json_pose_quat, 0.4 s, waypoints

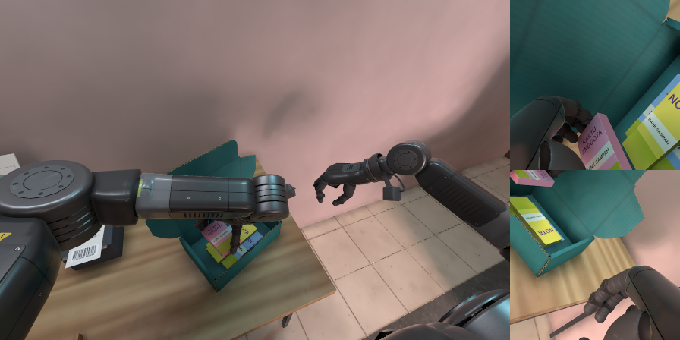R 373 -364 136, 6 6 -100, 72 69 8, 24, tips 15 27 124, 24 67 126, 6 66 125, -10 40 66, -21 39 59. L 374 -50 125, -14 32 -94, -93 -38 1, 85, tips 16 4 125, 20 -95 125, 4 -96 125, -13 -89 121, -28 -91 109. Base. Camera 77 -32 611, 69 -25 -68, -34 -94 0
{"right": {"position": [0.373, -0.364, 0.136], "rotation": [0.014, 0.391, 0.920, 0.038], "gripper": 0.024, "thumb": [0.015, 0.027, 0.124], "index": [0.024, 0.067, 0.126], "middle": [0.006, 0.066, 0.125], "ring": [-0.010, 0.040, 0.066], "little": [-0.021, 0.039, 0.059]}, "left": {"position": [0.374, -0.050, 0.125], "rotation": [0.094, -0.816, 0.550, 0.149], "gripper": 0.085, "thumb": [0.016, 0.004, 0.125], "index": [0.020, -0.095, 0.125], "middle": [0.004, -0.096, 0.125], "ring": [-0.013, -0.089, 0.121], "little": [-0.028, -0.091, 0.109]}, "base": [0.000, 0.000, 0.000]}

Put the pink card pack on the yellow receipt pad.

{"right": {"rotation": [0.014, 0.391, 0.920, 0.039], "thumb": [0.015, 0.028, 0.124], "index": [0.024, 0.066, 0.126], "ring": [-0.010, 0.040, 0.067]}, "left": {"position": [0.398, -0.093, 0.107], "rotation": [0.094, -0.824, 0.539, 0.147], "gripper": 0.070, "thumb": [0.016, -0.018, 0.127], "index": [0.020, -0.080, 0.126], "middle": [0.005, -0.090, 0.125], "little": [-0.028, -0.092, 0.108]}}
